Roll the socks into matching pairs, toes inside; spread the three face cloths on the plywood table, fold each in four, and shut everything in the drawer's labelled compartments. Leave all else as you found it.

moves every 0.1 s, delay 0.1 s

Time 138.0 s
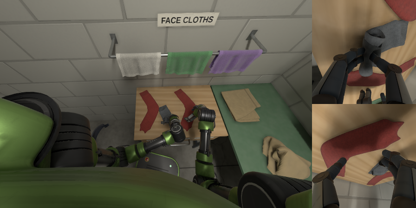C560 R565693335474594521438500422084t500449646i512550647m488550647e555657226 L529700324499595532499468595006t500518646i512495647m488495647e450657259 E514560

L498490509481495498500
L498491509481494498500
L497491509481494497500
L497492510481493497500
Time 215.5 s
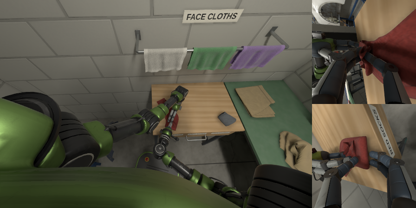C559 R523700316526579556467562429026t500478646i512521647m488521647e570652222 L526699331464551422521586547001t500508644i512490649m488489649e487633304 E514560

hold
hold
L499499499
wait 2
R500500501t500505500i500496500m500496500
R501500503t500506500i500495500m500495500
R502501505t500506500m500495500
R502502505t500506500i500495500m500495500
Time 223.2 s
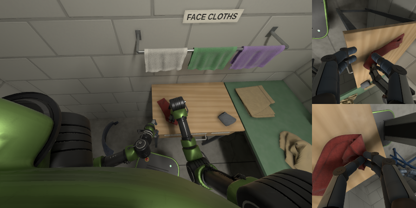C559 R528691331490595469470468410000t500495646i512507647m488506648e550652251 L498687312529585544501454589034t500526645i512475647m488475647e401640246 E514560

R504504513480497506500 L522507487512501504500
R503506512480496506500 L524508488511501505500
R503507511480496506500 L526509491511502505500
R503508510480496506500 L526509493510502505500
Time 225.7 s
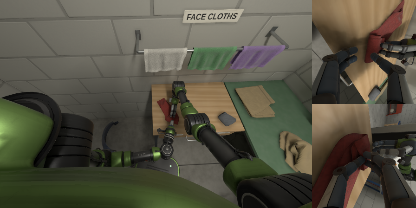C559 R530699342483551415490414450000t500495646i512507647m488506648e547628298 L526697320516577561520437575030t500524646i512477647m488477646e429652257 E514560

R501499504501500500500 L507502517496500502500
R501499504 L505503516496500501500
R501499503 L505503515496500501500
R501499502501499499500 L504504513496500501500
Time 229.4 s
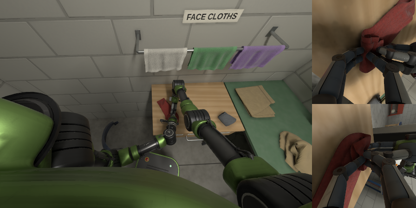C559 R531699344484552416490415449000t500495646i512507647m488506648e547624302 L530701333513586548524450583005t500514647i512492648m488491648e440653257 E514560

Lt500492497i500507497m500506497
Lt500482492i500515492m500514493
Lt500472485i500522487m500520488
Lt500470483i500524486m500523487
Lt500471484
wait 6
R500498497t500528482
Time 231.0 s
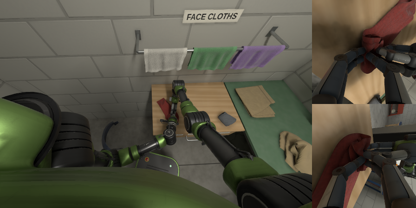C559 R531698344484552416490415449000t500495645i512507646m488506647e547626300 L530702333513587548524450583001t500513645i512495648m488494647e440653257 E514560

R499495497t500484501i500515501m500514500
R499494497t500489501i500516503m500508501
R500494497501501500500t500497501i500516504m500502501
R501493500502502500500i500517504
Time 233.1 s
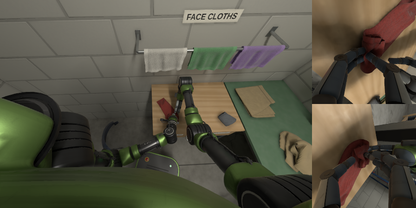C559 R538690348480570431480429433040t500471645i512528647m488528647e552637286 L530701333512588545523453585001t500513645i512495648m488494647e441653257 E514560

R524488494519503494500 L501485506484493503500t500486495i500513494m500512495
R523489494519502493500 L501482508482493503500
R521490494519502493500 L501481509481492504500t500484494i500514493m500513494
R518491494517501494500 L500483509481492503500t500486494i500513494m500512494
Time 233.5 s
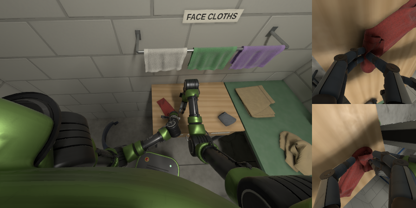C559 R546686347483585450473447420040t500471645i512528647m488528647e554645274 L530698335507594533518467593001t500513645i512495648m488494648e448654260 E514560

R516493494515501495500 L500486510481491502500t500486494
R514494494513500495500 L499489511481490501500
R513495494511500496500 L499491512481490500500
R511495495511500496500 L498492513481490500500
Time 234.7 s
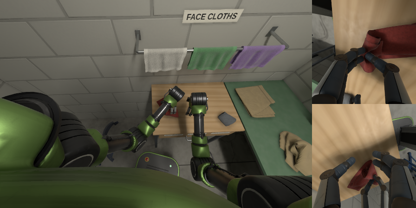C559 R559681344497600491467490406040t500471645i512528647m488528647e554652250 L529690345506595469486531594000t500512645i512495648m488494648e470647285 E514560

R503498497505500498500 L497504514482491495500
R502499497505500498500 L497505513482490495500
R502498497505500498500 L497506512482490495500
R502498497505500498500 L497507510482490495500
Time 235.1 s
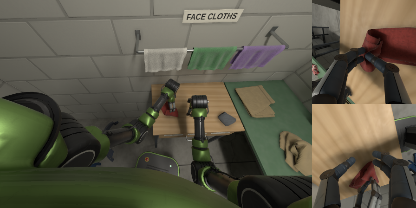C559 R561681343500600498466498406040t500471645i512528647m488528647e554653246 L528691350516584448478554581000t500511645i512495648m488494647e472643295 E514560

R502498498505500498500 L498507509482490495500
R502498498505500499500 L498508507483490494500
R502499498504500499500 L499509506483491493500
R501499499504500499500 L500511505484491493500
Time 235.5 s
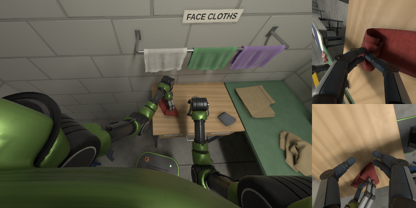C559 R561680343501600504466504406040t500471645i512528647m488528647e554653242 L528694353527570434473571565000t500511645i512495648m488494647e473639304 E514560

R501499499503500499500 L500511504486492493500
R501499499503500499500 L500510502489493494500
R500499499502500499500 L500507501492495495500
R500499499 L500504500
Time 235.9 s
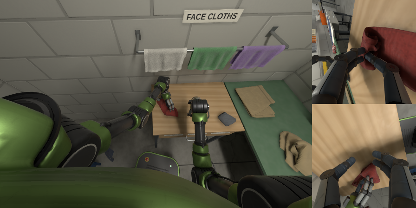C559 R562680343502600507466508406040t500471645i512528647m488528647e554654240 L528697355539555426474583549000t500511645i512495648m488494647e473634311 E514560

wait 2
R500500499
Lt500486494i500514493m500513494
Lt500484493i500516492m500515493
Lt500481491i500518491m500517492
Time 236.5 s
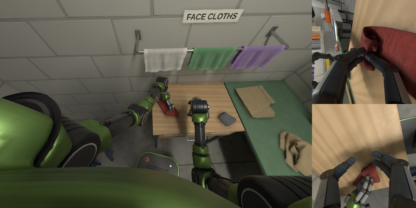C559 R562680343503600508466509406040t500471645i512528647m488528647e554654239 L528698355542551425475586545000t500510645i512495648m488494647e473633313 E514560

L500499498i500518490m500517491
Lt500489494i500510493m500509494
L501498497t500502499i500495497m500495498
L501497497t500510501i500486499m500486500
L501496497t500512502i500486500m500485500
L500495498t500512502i500486501m500487501
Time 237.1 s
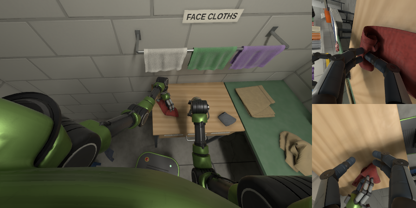C559 R562680342503600508466509406040t500471645i512528647m488528647e554654239 L529698354542551425475586545005t500512644i512490646m488490646e473634312 E514560

L500494499t500509501i500494500m500495500
L500494499t500507501i500499500
L499494500501500501500m500501500
L497494504502500501500t500502500
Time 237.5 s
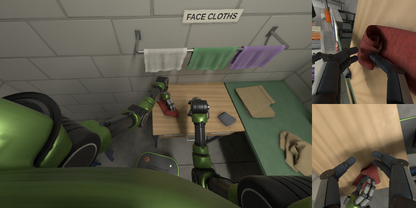C559 R562680342503600508466509406040t500471645i512528647m488528647e554654239 L529696354542552425475586545028t500524646i512478647m488479647e473634312 E514560

L495493508503500502500
L492492512503500502500t500499500
L492492513503500502500t500497500
L493494510t500496500
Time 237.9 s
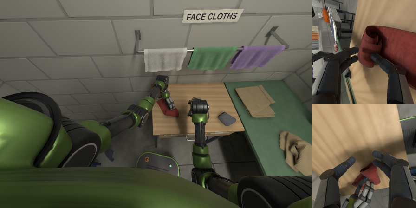C559 R562680342503600508466509406040t500471645i512528647m488528647e554654239 L528694357541554427473584547028t500525646i512480647m488480647e472634312 E514560

hold
hold
hold
hold
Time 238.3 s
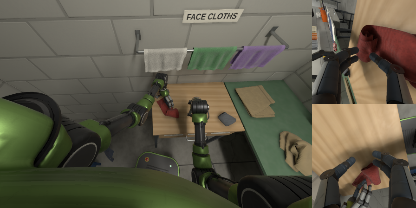C559 R562680342503600508466509406040t500471645i512528647m488528647e554654239 L526693359541556428472583549025t500522646i512480647m488480647e472633313 E514560

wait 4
L500494498499500499500t500501500i500499500m500499500
L500489497498501498500t500509500i500491500m500491500
L501484495496502497500
L501483491495504497500i500493500
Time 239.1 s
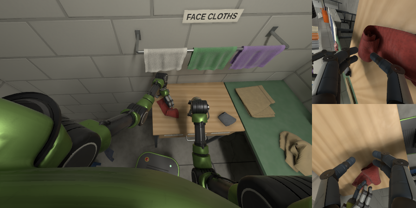C559 R562680342503600508466509406040t500471645i512528647m488528647e554654239 L526691359541554427473584548032t500525646i512476647m488476647e472633313 E514560

L503485484497506499500
L505488476501508500500
L506491472505510502500
L505494471507511503500
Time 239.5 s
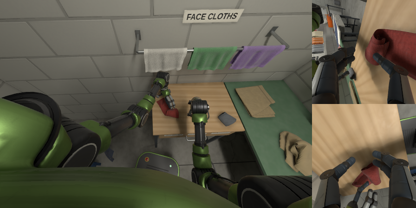C559 R562680342503600508466509406040t500471645i512528647m488528647e554654239 L527686353536552423478585548042t500530646i512471647m488471647e472634312 E514560

L504495476511509504500
L503497482515508505500
L502497487518506505500
L501497490520506505500
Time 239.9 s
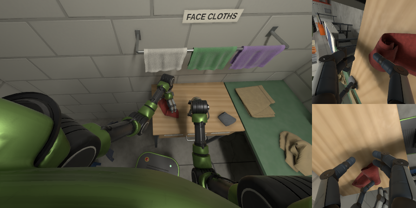C559 R562680343503600508466509406040t500471645i512528647m488528647e554654239 L528685346525564428479577561042t500530646i512471647m488471647e473639303 E514560

L501497491520506505500
L501497492521505506500
L501497492521505506500
L500498493521505506500
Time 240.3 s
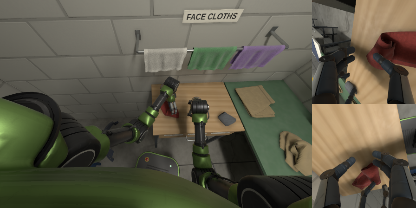C559 R562680343503600508466509406040t500471645i512528647m488528647e554654239 L529685344518579442480561577042t500530646i512471647m488471647e472644294 E514560

L500498494520506505500
L501498495520506505500
L501499495521506505500
L500500495521505504500
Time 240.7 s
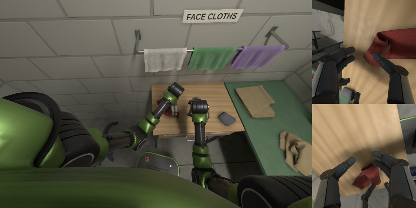C559 R562680343503600508466509406040t500471645i512528647m488528647e554654239 L529685343508593464482537591042t500530646i512471647m488471647e471647286 E514560

L500501495521506503500
L499503495521506502500
L499505495521506502500
L499506496521506501500
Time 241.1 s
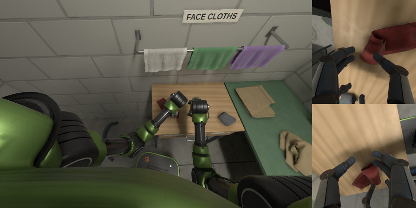C559 R562680343503600508466509406040t500471645i512528647m488528647e554654240 L529685342503599484487516598042t500530646i512471647m488471647e467650278 E514560

L500507496521506501500
L500508496521506501500
L499510496521506502500
L499511497521506502500
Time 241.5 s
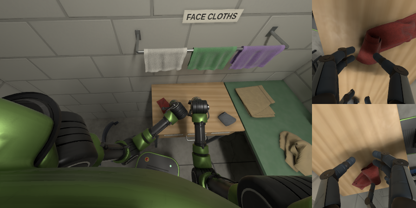C559 R562680343503600508466509406040t500471645i512528647m488528647e554654240 L529688342501600509493492599042t500530646i512471647m488471647e461652270 E514560

L499512497521506501500
L500512497521506501500
L500513497519504501500
L500514498517502500500
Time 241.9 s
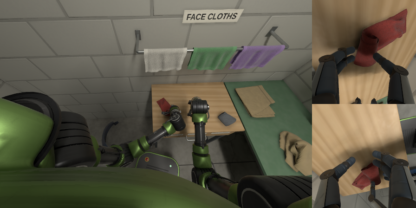C559 R562680343503600508466509406040t500471645i512528647m488528647e554654240 L529692342501594535501465594042t500530646i512471647m488471647e454653264 E514560

L499515500514501500500
L500515501512500499500
L499513501510500499500
L500510500508500499500
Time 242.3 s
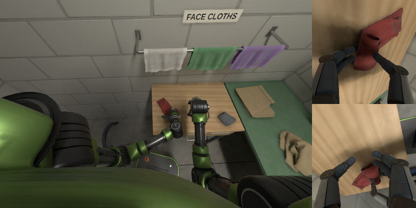C559 R562680343503600508466509406040t500471645i512528647m488528647e554654240 L529697343501587550502450587042t500530646i512471647m488471647e450654262 E514560

L500506500
hold
hold
hold
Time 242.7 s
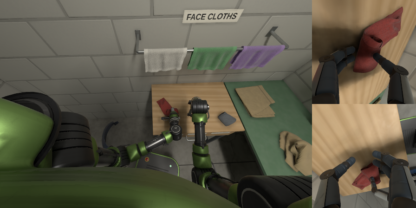C559 R562680343503600508466509406040t500471645i512528647m488528647e554654240 L529699343502584554502446584042t500530646i512471647m488471647e450654262 E514560

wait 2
L499500500500501501500t500495500i500505500m500505500
L499502501
L499502502t500494500i500505500m500505500
L499502502t500494500i500505500m500505500
L499502502t500494500i500505500m500505500
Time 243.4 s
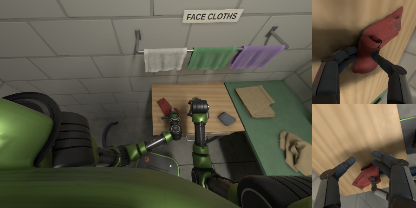C559 R562680343503600508466509406040t500471645i512528647m488528647e554654240 L529700343501584554503446584035t500527646i512475647m488475647e450654262 E514560

L499502503t500494500i500505500m500505500
L500502503t500494500i500505500m500505500
L500502503t500494500i500505500m500505500
L500502502t500494500i500505500m500505500
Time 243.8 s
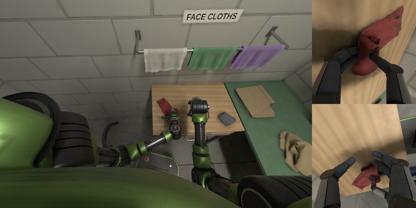C559 R562680343503600508466509406040t500471645i512528647m488528647e554654240 L529700344501584554503446584022t500520646i512481647m488480647e450654262 E514560

L499502503t500494500i500505500m500506500
L499502503t500493500i500506500m500506500
L499502503t500493499i500506499m500506499
L500502502t500497499i500507499m500507499
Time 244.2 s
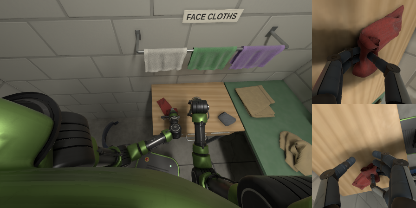C559 R562680343503600508466509406040t500471645i512528647m488528647e554654240 L529701346501584554503446584013t500515647i512485647m488485647e451654262 E514560

Li500507499m500507499
hold
Li500507499m500507499
Li500507499m500507499
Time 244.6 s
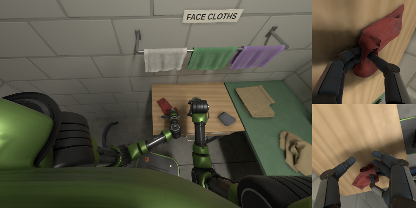C559 R562680343503600508466509406040t500471645i512528647m488528647e554654240 L529701346502584554503446584011t500516647i512488648m488488647e451654262 E514560

Li500508499m500507499
Li500503499m500508499
Lt500495498m500508498
Lt500485494i500511495m500511495
Lt500475488i500519491m500517491
Lt500468482i500525487m500523486
Lt500469483m500523487
